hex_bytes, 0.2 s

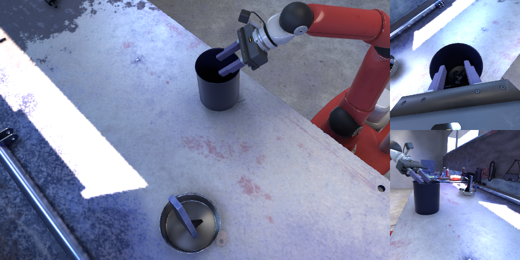R 4 799 652, -80 60 -7, -9 0 100, 44. Camera 1823, -8 87 49, 100 9 0

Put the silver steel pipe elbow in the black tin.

8388016727FD9107FC899
